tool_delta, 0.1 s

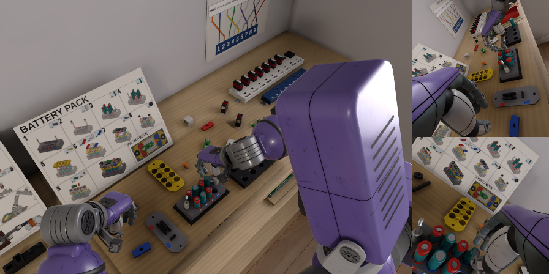R 27 787 569, -3 100 2, -70 -3 71, 16, tips 15 32 124, 23 64 125, 6 63 125, -10 43 56. L -177 705 357, 0 100 0, -30 0 -95, 19, tips 15 -30 124, 24 -63 125, 6 -64 125, -10 -40 66. Base. Camera 889, 2 73 68, 100 -3 0

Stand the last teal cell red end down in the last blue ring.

R491499464501499498508t500495500i500503500m500504500r500498506 L500500500500500500501t500500500i500500500r500500500
